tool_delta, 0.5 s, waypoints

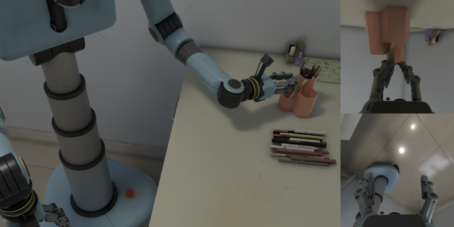R -283 731 360, 0 100 0, -82 0 -57, 104. L 379 686 860, 89 11 43, -43 -1 90, 17. Camera 1550, 0 70 72, 100 0 0

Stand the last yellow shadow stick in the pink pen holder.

L492495476488507481500
